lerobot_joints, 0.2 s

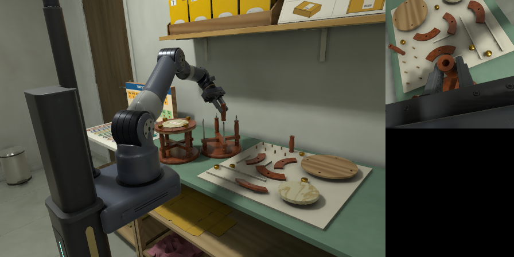R joints -24 64 39 -39 102 122, 623 97 254, -9 -72 -69, -99 13 0, 24. Torso joints 574. Base. Camera -372 -746 583, 65 70 -31, 72 -69 -7
{"j1.pos": -23.7, "j2.pos": 64.3, "j3.pos": 38.6, "j4.pos": -39.1, "j5.pos": 101.8, "j6.pos": 121.5, "grip.pos": 22, "t1.pos": 574.1, "forward.pos": 0.0, "left.pos": 0.0, "turn_left.pos": 0.0}

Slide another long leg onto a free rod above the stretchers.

{"j1.pos": -23.5, "j2.pos": 65.0, "j3.pos": 38.2, "j4.pos": -39.0, "j5.pos": 101.9, "j6.pos": 121.2, "grip.pos": 0, "t1.pos": 574.1, "forward.pos": 0.0, "left.pos": 0.1, "turn_left.pos": 0.0}
